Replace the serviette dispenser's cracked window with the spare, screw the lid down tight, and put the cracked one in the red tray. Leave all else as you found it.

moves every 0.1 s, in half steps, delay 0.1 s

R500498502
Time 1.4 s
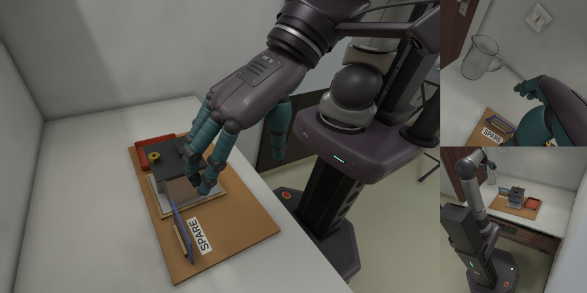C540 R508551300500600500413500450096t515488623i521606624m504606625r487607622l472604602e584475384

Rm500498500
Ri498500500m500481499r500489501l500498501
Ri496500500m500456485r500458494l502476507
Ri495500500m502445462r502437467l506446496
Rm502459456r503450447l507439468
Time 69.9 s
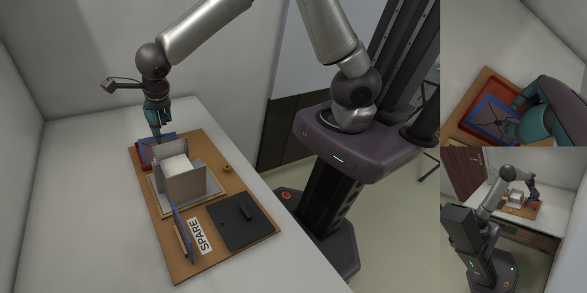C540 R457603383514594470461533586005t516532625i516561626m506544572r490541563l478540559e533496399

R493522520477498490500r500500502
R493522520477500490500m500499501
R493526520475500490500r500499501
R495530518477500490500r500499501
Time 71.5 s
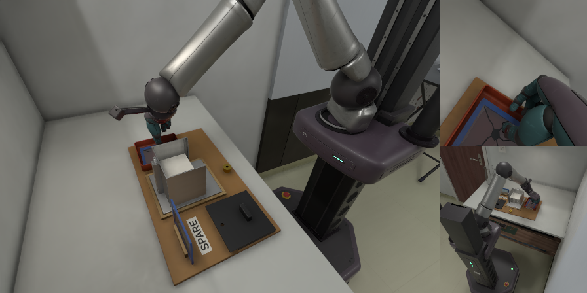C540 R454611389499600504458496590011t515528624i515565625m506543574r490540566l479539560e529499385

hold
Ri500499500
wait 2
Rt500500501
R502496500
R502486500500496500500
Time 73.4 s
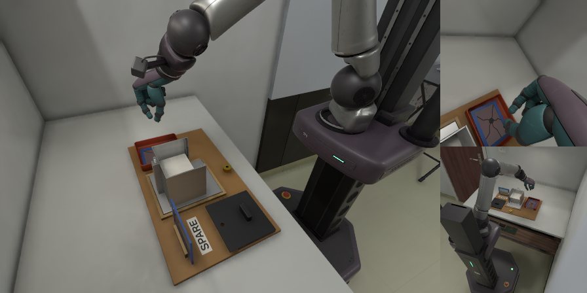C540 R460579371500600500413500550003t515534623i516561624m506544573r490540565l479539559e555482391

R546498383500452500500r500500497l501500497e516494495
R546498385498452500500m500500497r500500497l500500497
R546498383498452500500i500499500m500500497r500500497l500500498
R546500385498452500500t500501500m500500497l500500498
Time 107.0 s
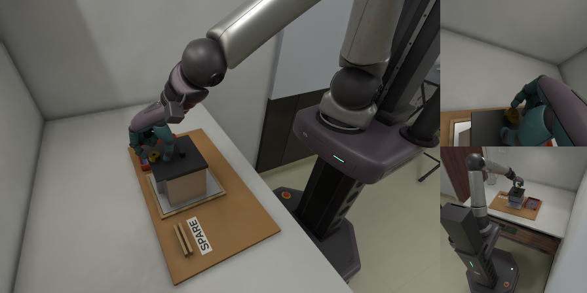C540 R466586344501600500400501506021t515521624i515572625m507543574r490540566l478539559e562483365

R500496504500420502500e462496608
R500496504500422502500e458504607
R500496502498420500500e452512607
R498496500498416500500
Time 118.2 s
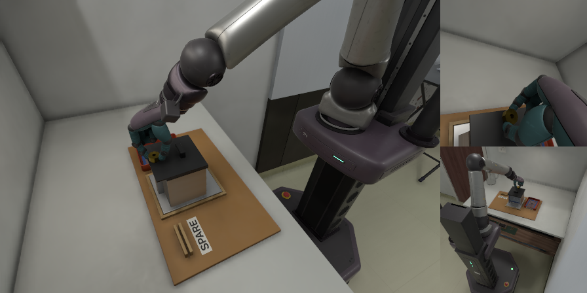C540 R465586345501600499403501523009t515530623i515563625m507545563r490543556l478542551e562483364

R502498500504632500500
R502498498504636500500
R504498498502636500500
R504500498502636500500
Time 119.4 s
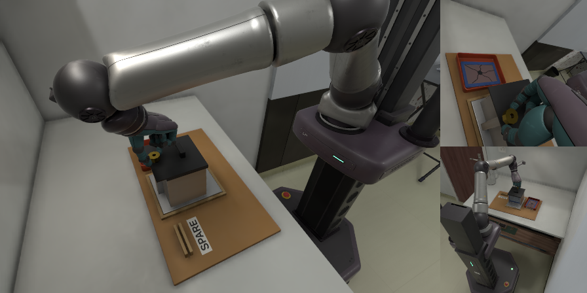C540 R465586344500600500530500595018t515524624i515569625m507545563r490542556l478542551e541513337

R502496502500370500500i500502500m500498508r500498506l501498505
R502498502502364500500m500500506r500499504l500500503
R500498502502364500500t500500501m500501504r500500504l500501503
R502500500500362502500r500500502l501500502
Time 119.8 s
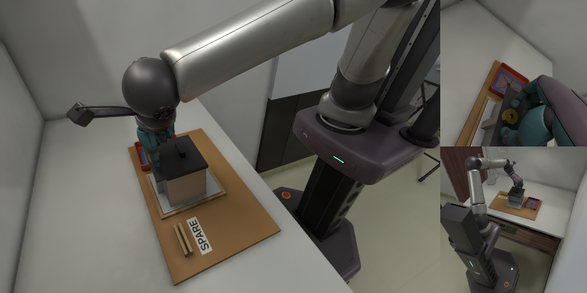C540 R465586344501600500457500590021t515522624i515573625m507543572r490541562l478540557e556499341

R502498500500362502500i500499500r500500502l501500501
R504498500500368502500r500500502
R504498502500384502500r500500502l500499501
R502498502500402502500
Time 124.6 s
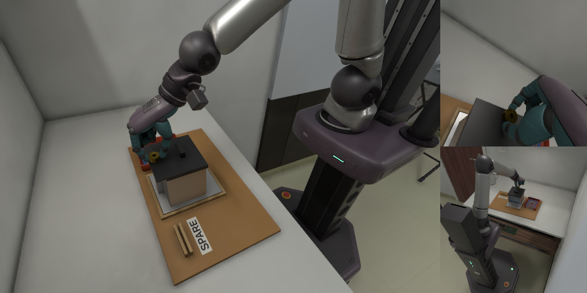C540 R465586345501600500403501477009t515531624i517563626m507545562r490543556l478542551e557482380

R502498498502582502500
R502498498502592502500
R502498498502610500500
R502498498502624500500
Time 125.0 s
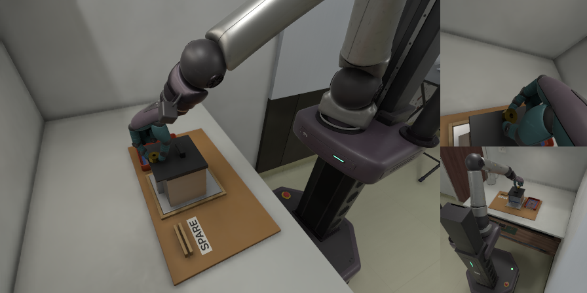C540 R465586345501600499404501528009t516531624i517563626m507545562r490543556l478542551e563484363

R502498498504632500500e473568396
R502498498504636500500
R500498498502636500500
R500498498502636500500
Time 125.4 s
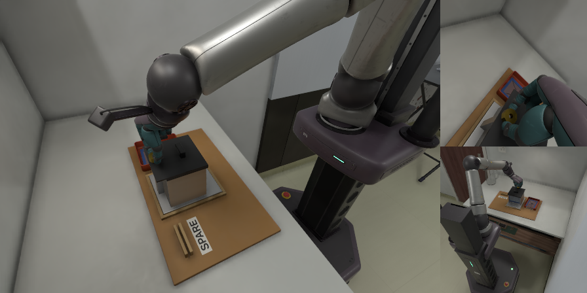C540 R465586345500600500451500587009t516530624i517563626m507545562r490543556l478542551e560494345

R500498500500636500500
R502498500500626500500t503511497i501489497
R502498500500610498500t501500500i500499500
R502498500500564498500t500498500i500502500
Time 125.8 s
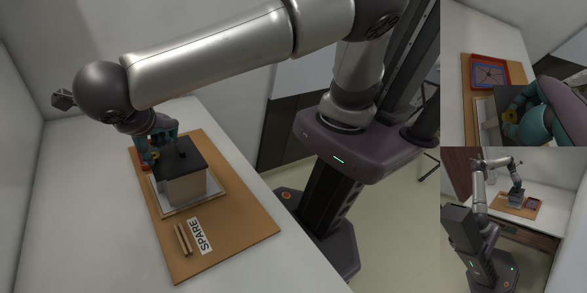C540 R465586344499600500526500597009t516530624i517564626m507545562r490543556l478542551e546509337

R500498500500504498500t500496500i500504500
R502498502500446500500t500492500i500508500m500499503r500499502l500499501
R502498502500402500500i499507499m500499506r500498506l501498505
R502498502500378500500i499504499r500498506l500499503
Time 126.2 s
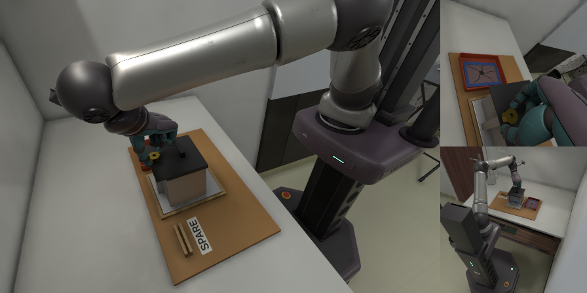C540 R465586344500600500526500597018t516524624i516570626m507544564r490542557l478541552e542512337

R502498502500368500500m500500506r500499503l501499505
R502498500500364500500t499500500m499500506r500500504l500499504
R502498500500364500500r500500504
R502498500500362500500m500500503l500499502
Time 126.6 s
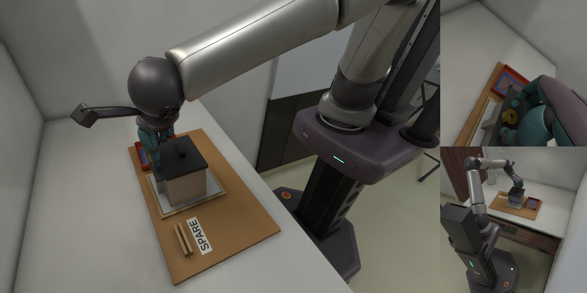C540 R465586344501600500452501588022t515521624i516573625m506544572r490540563l478540558e557498341

R502500500500362500500r500500502
R504498500500372502500l501500501
R504498502500390502500
R502498502500406502500
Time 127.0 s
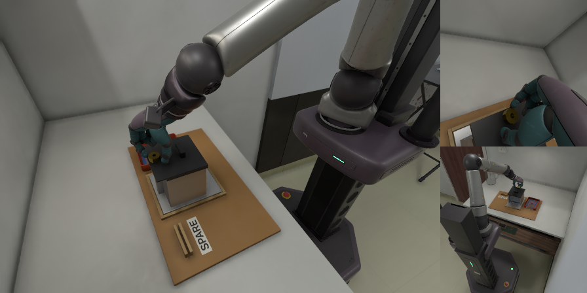C540 R465586344502600500404501528022t515521624i516573625m506544574r490540566l479539559e563486357

R500498502498414502500
R500496502498418502500e464488610
R500496504498422502500
R500494502498422502500e458504607
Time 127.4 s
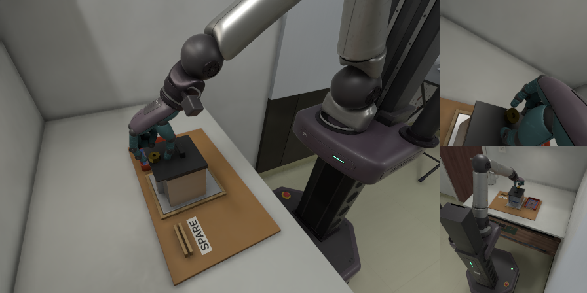C540 R466587344501600501403501477022t515521624i516573625m507544574r490540566l479539559e559482375

R500496502498420502500
R498496500498414502500e446526610
R500496502498412500500
R500494502496398500500
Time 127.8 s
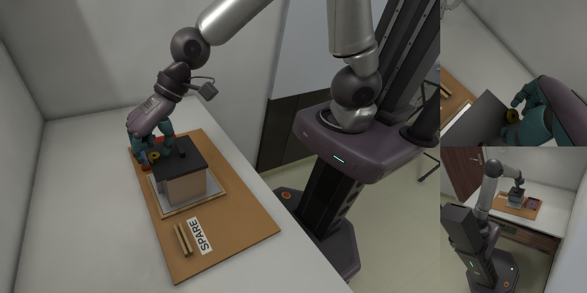C540 R466586344500600502425501434022t515521624i516573625m507544574r490540566l479539559e551484393

R500494502496384498500
R498496502496372500500
R500496502498366500500
R502498502498364500500
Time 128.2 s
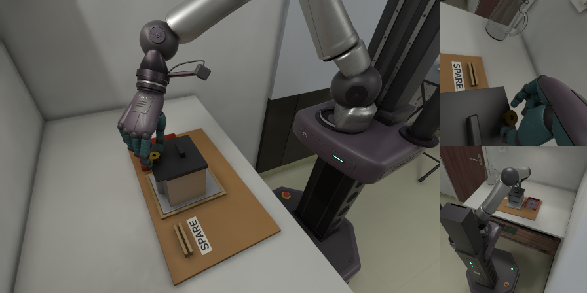C540 R465586344499600501483501401022t515521624i516573625m507544574r490540566l479539559e538494410

R502498504498364498500
R502500502500364498500
R502502502502366498500t500502500i499499500
R502502500502378498500t500505500i499497500
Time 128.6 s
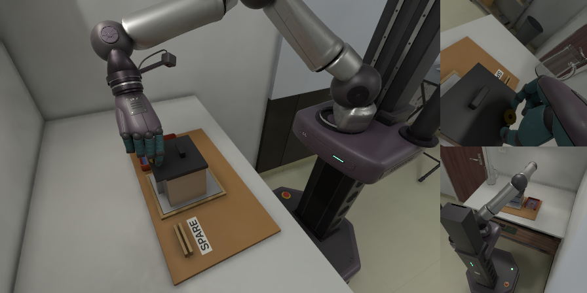C540 R465585344499600499560500420022t515521624i516573625m507544574r490540566l479539559e521511410

R502500502502396498500
R504498502502428498500t500505500i500496500
R504498500t500504500i500496500
R504500500502486498500t500504500i500496500
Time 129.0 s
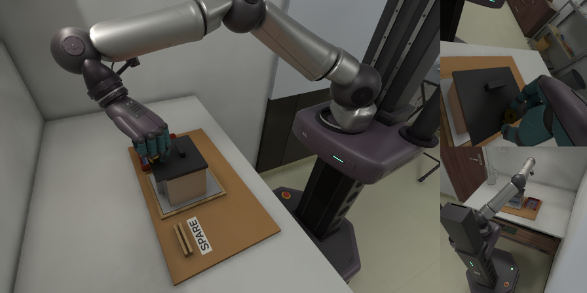C540 R465586344500600499594500465014t515527624i515569625m507544574r490540566l479539559e512522398

Rt500504500i500496500
Rt500499500i500496500
Ri500496500
R502500500500508500500i500496500
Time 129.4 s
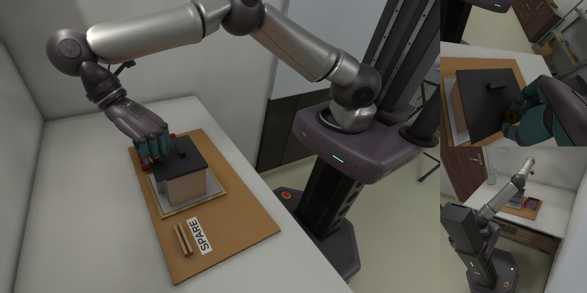C540 R465586344500600500595500468012t515528625i515565625m507544574r490540566l479539559e512523396

R502500500500532500500t501508498i501496499
R502498502500562502500t501516496i502489497m500500497r500500497l500500498
R502498502500596502500t502523493i503482493
R502498502500618500500i503481493m500500497r500500497l501500497
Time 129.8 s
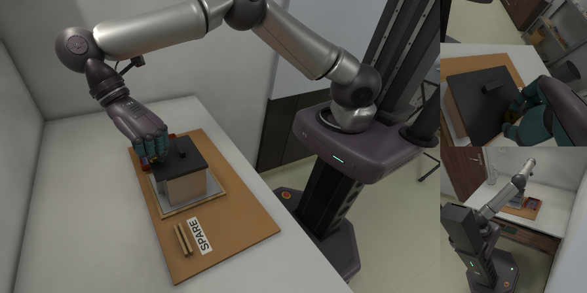C540 R465586344500600500585500447009t514529624i516563625m507544572r490540564l479539558e513521399

R502498500500630500500t503522493i503480493m500500497r500500497
R502498500498634500500t504522493i503481493m500500497l501501498
R502498500498636500500m500500497r500500497l500500498
R502498500498638502500m500500497r500500497l500500498
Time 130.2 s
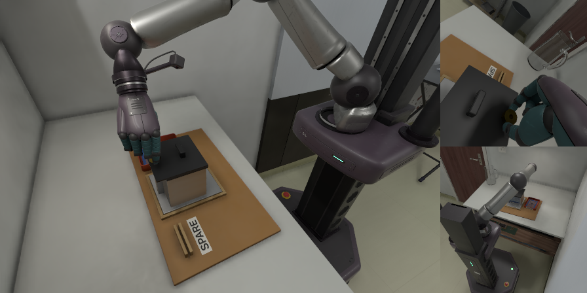C540 R465586344500600501526501403009t514530624i516563625m507544569r490540561l479540555e524508411

R502498500500638502500
R504500500500632502500m500500497r500501497l500501498
R504500500500618502500
R504500502500604502500m500500497l500501498
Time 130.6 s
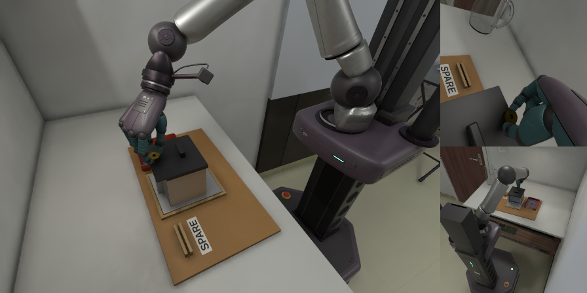C540 R465586344501600501449501414008t514530624i515563625m507544565r491541558l479540553e541491408

R502500502500594502500
R502498500500586502500t505521493m500501498r499501499l500501499e558470392
R504498500500580502500
R504498500500576502500e545490397
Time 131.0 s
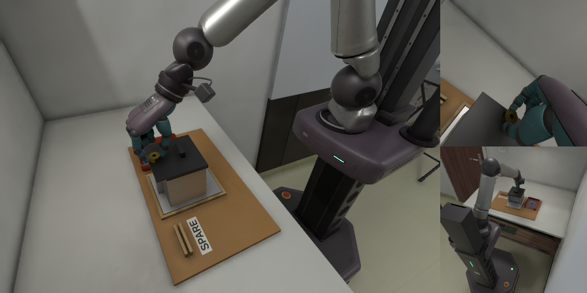C540 R465586344501600500411501454008t514530624i515563625m507545562r490542557l479541551e553483389

R504498500500576500500r500502499e539498397
R502500500502578500500
R502500500502580500500
R502498500504588502500e526526394
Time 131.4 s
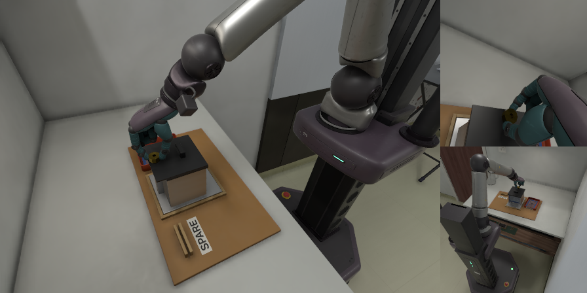C540 R465586345501600499400501498008t515531624i515564625m507545562r490543556l478542551e560482373

R502498500502606500500
R502498500502622500500
R502498500504632500500
R502498500504636500500
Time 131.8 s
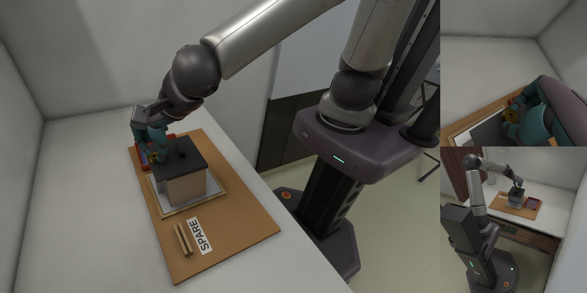C540 R465586345501600499418501558009t515531624i515564625m507545562r490543556l478542551e563487355

R502498500504636500500
R502498500502636500500
R502500500500636498500
R504500500500628498500t505513496i501488496
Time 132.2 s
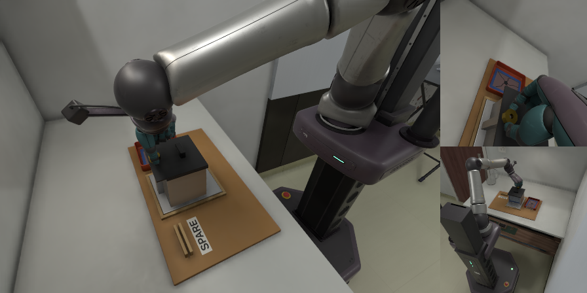C540 R465586344499600500485500599008t511531624i516564625m507545562r490543556l478542551e555501339

R504500500500612498500t504502500i500498500
R506498500500582498500t504498501i499502500
R502498502500466500500t506496501i499504500
Rt507491501i499507500m500499502r500499501l500499501
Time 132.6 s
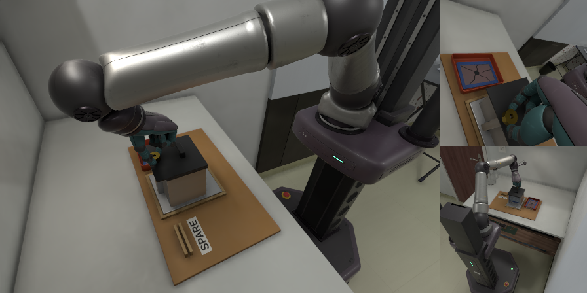C540 R465586344500600500544500590010t507530624i516565625m507545562r490543556l478542551e540514337

Rt507490500i499508500m500499506r500499502l500499504
R500498502500486500500t504494500m499500507r500498506l500499503
Rt502498500i500501500m499500506r500499504l501499506
Rt500501500i500499500m500500506r500497504
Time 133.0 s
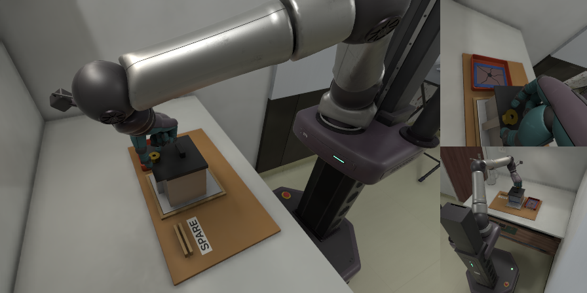C540 R465586344499600500517500599023t515520624i515574625m506544568r490541560l478540554e546509336

R502498502m500500502r500498504l501499504
Rm500500502l500500502
Rm500500502l500500501
Rm500500502r500501501
Rm500500502r500501501
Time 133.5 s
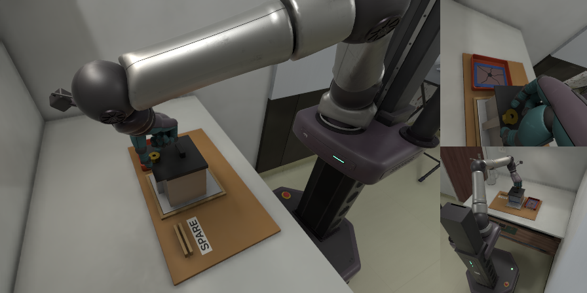C540 R465586344499600500517500599022t515521624i515573625m506544573r490539564l479539559e546509336

Rr500501501
Rr500500501
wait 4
R502500504
hold
hold
hold
R500500504
R500500504500496498500
R500500504500474498500
R500500502500448500500
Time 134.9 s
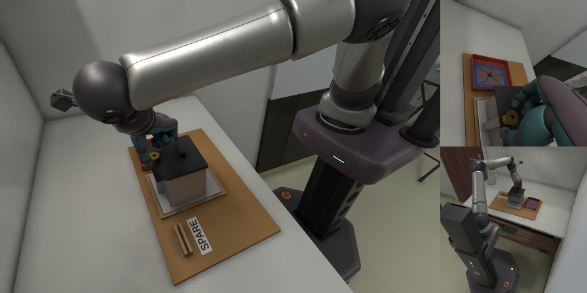C540 R465586345499600500516500599022t515521624i515573625m506544574r490540566l479539559e546509336

R502498502498416500500
R502498502500394500500
R502498502500380500500
R502498500500376500500t500505500i500495500
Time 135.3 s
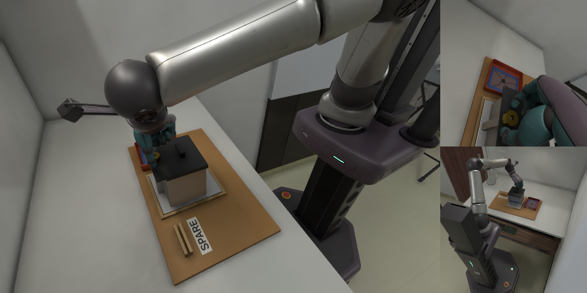C540 R465586345500600499475501597022t515521624i515573625m506544574r490540566l479539559e554501339

R502498500500388502500
R502498502500410502500i500495500
R502498502500442502500t500504500i500495500
Rt500504500i500495500
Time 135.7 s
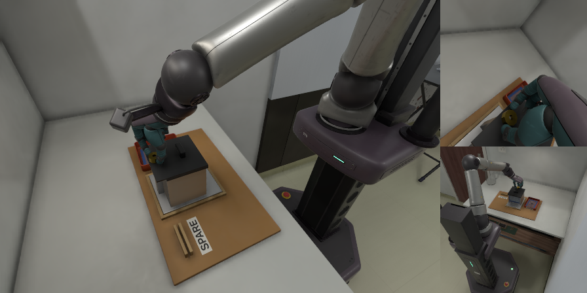C540 R465586345501600500420501560015t515526624i515568625m506544574r490540566l479539559e563490350

Rt500504500i500495500
Rt499499500i500494500
Rt500501499i500498499
Rt500510497i501491497m500500498r500500499l500500499
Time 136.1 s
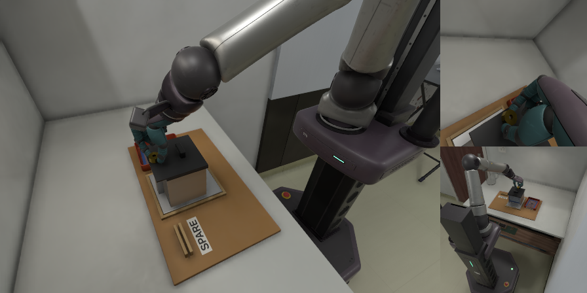C540 R465586345500600500413500550012t515527625i515563626m506544574r490540566l479539559e564488353

R500500502500502500500t502520495i503484494m500500497r500500497l500500497
R500500502500504500500t502526492i504478491l501500497
R500498502500506500500i504478491m500500497r500500497
R500498502500508500500i504478491m500500497r500500497l501501498
R500498502500514500500m500500497l500500498
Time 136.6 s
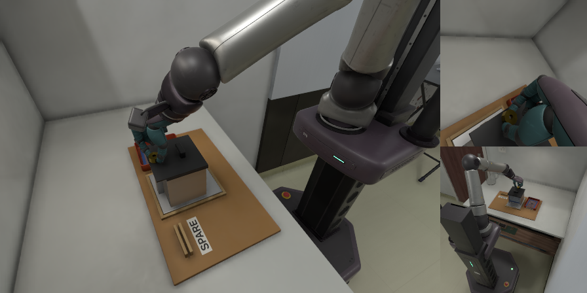C540 R465586345500600500414500551009t515529624i516562625m506544571r490540563l479539556e563488352

R500498502500522500500m500500497r500500497l500500498
R500500502500530500500m500500497r500500497l500500498
R500500502500536500500
R500498502500540500500t504525491m500500497r500501498l500501498
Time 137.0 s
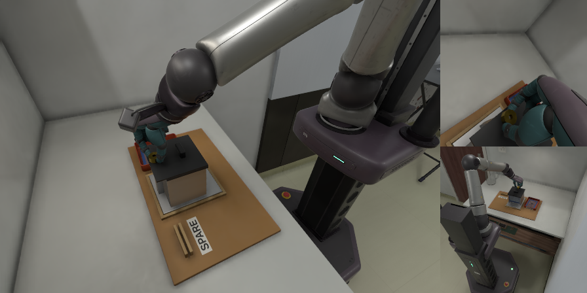C540 R465586345500600500421500561009t514529624i518561625m506544567r491540559l479540554e563490349

R500498502500542500500
R500498502500542500500t508525491m500500497e481522479
R500500502500542500500m500501498r499501499l500501499
R500498504498542500500
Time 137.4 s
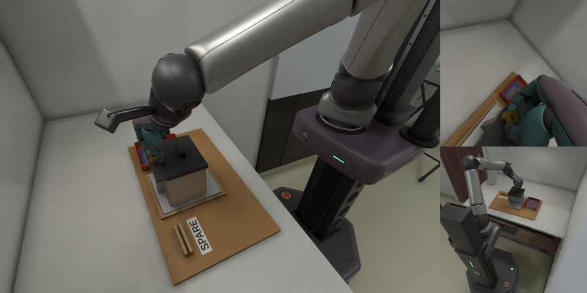C540 R465586345500600500437500578008t510530624i519561625m506544564r491541557l479541552e561494345

R500498504500544500500t512524492r499501499
R502498504500542500500t514524491i500478491r500502499
R502498502500486500500t516525491
hold
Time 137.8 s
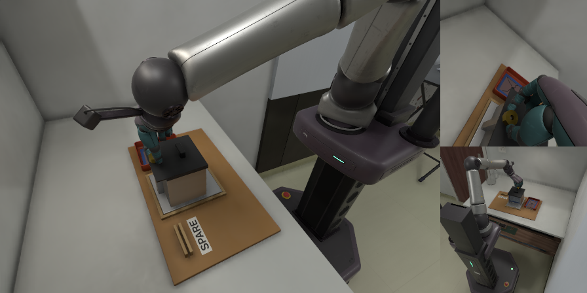C540 R465586345500600500458500591008t507530623i519561625m506545563r490542556l478542551e557498341

Rt519526491i503480492
hold
hold
Rt509513497i501490497
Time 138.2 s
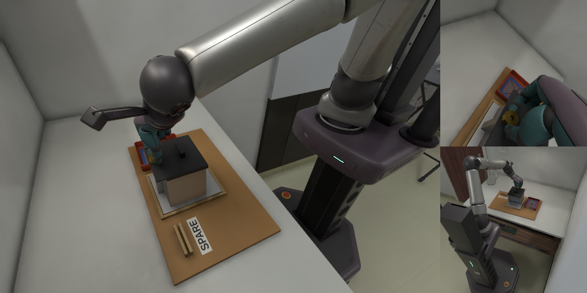C540 R465586345500600500447500585009t510529624i516561625m506545563r490543556l478542551e559496343

Rt499500500i499500500
Rt499498500i499502500
Rt500496500i499504500
Rt503490500i499510500m500500502r500499502l500499501
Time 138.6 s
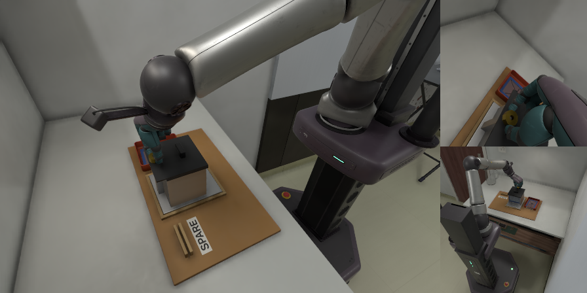C540 R465586345500600500447500585012t509527624i516563625m506545563r490543556l478542551e559496343

Rt505491500i499512500m500499507r500497503l500498504
R500500502t504495500i499508500m500498507r500498506l500499503
Rt503500500i500502500m500499507r500499504l501499505
Ri500499500m500500505
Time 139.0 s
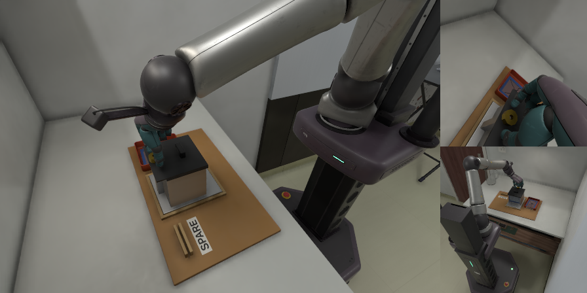C540 R465586345500600500448500585026t513518624i515574625m506544569r490540560l478540554e559496343

Rr500500502l501499504
R502492502t501492500i500508500r500500502l500500502
R502482502t501492500m500500501r500500502l500500502
R502460502r500500502
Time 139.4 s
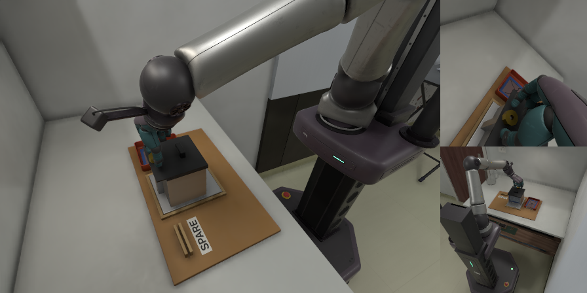C540 R465586345500600500448500585026t514518624i515575625m506544573r490540563l479539558e559496343

R502434502r500500502
R513412509
R533402520
R552404530
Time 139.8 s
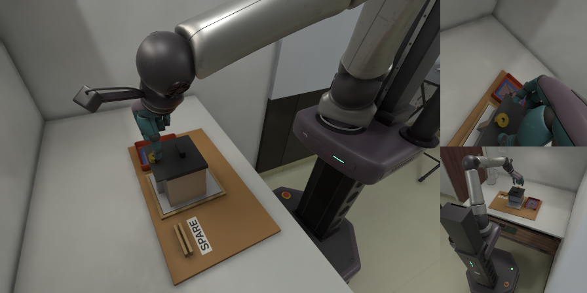C540 R465577345500600500447500585036t515512624i515582625m506544574r490540565l479539560e562492346

R562416534
R558436532
R544458527
R527476518
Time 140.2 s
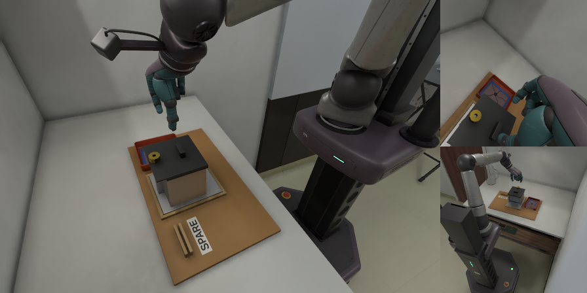C540 R475562350500600500447500585036t515512624i515582625m506544574r490540566l479539560e572484356

R513488509
hold
hold
hold
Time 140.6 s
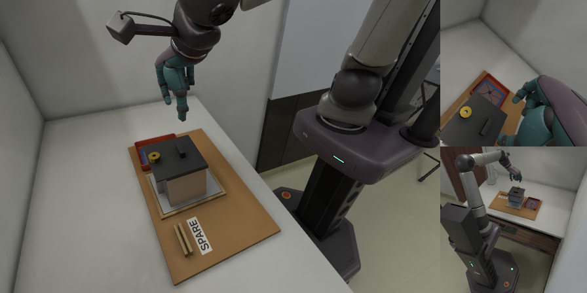C540 R478559352500600500447500585036t515512624i515582625m506544574r490540566l479539560e575482359

hold
hold
hold
hold
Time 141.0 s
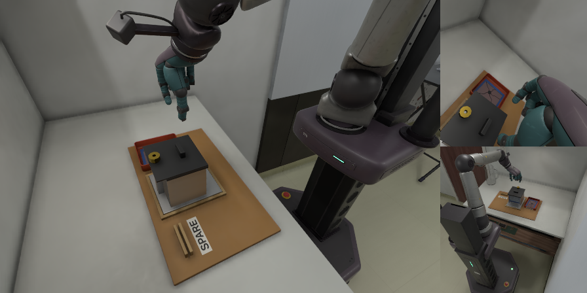C540 R478559352500600500448500585036t515512624i515582625m506544574r490540566l479539560e575482359

hold
hold
hold
hold
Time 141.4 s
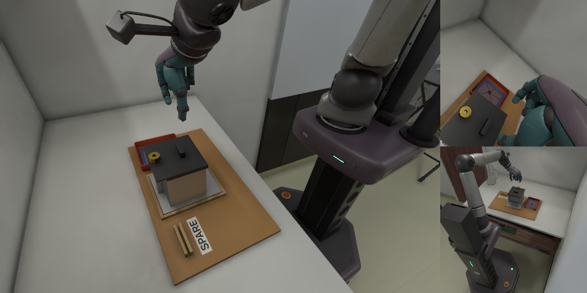C540 R478559352500600500448500585036t515512624i515582625m506544574r490540566l479539560e575482359

done
